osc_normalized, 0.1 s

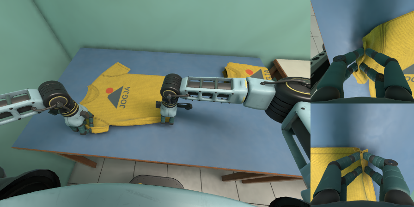R 413 -19 28, 0 0 -100, -100 0 0, 0, tips 19 -9 128, 19 8 128, -19 11 129, -19 -6 129. L 330 328 47, 0 0 -100, 100 0 0, 0, tips 19 13 130, 19 -3 131, -19 -16 129, -19 0 129. Base. Head 6 56. Camera 124 9 577, 55 5 -83, 10 -100 0

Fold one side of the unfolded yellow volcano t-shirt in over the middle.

[-0.007, -0.003, 0.018, 0.000, 0.000, 0.000, 1.00, 0.000, 0.000, 0.000, 0.000, 0.000, 0.000, 0.000, 0.000, 0.000, 0.000, 0.000, 0.000, 0.009, -0.004, 0.056, 0.000, 0.000, 0.000, 1.00, 0.000, 0.000, 0.000, 0.000, 0.000, 0.000, 0.000, 0.000, 0.000, 0.000, 0.000, 0.000, 0.000, 0.000, 0.000, 0.000, 0.000]
